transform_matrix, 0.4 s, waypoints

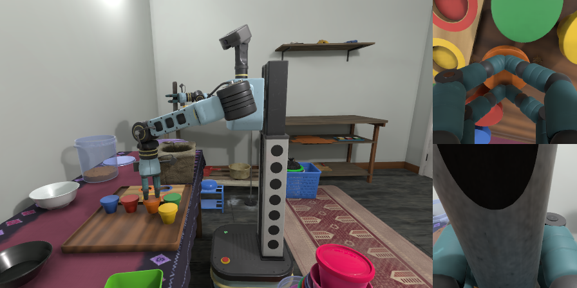R 520 -326 1077, 95 31 -5, 31 -95 0, 0, tips 19 12 115, 19 -17 84, -19 -20 80, -19 10 103. L 378 437 774, 1 1 -100, -39 92 0, 0, tips 18 4 128, 19 -5 128, -19 -4 129, -19 6 129. Base. Camera 118 1118 1106, 5 -97 -22, -100 -5 -2
right matrix: 0.043 0.309 0.950 0.520 0.013 -0.951 0.309 -0.326 0.999 -0.001 -0.045 1.077; gripper: 0.000; thumb: 0.019 0.012 0.115; index: 0.019 -0.017 0.084; middle: -0.019 -0.020 0.080; ring: -0.019 0.010 0.103
left matrix: -0.919 -0.395 0.012 0.378 -0.394 0.919 0.008 0.437 -0.015 0.003 -1.000 0.774; gripper: 0.000; thumb: 0.018 0.004 0.128; index: 0.019 -0.005 0.128; middle: -0.019 -0.004 0.129; ring: -0.019 0.006 0.129
base: 0.000 0.000 0.000

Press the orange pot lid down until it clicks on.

right matrix: 0.069 0.308 0.949 0.523 0.027 -0.951 0.307 -0.322 0.997 0.004 -0.074 1.079; thumb: 0.019 0.025 0.104; index: 0.019 -0.021 0.085; middle: -0.019 -0.023 0.084; ring: -0.019 0.018 0.092
left matrix: -0.919 -0.394 -0.001 0.372 -0.394 0.919 0.002 0.439 0.000 0.002 -1.000 0.784; thumb: 0.018 -0.019 0.112; index: 0.019 0.029 0.099; middle: -0.019 0.032 0.098; ring: -0.019 -0.032 0.099
